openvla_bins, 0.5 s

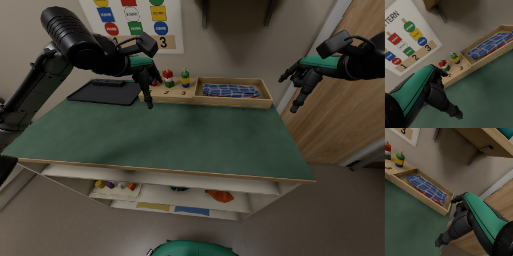R 279 -103 376, -7 49 87, 5 -87 50, 72, tips 15 -12 123, 15 106 123, 7 43 74, -10 40 66, -21 39 59. L -117 -118 405, 16 52 84, -12 85 -51, 70, tips 15 13 123, 15 -101 125, 6 -43 74, -10 -40 66, -21 -39 60. Base. Head 6 31. Camera 356, -3 -69 -73

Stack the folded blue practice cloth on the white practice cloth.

132 146 104 122 127 127 191 128 128 128 128 128 128 128 128 128 128 128 128 128 128 128 80 140 113 124 128 127 187 128 128 128 128 128 128 128 128 128 128 128 128 128 128 128 128 128 128 128 128
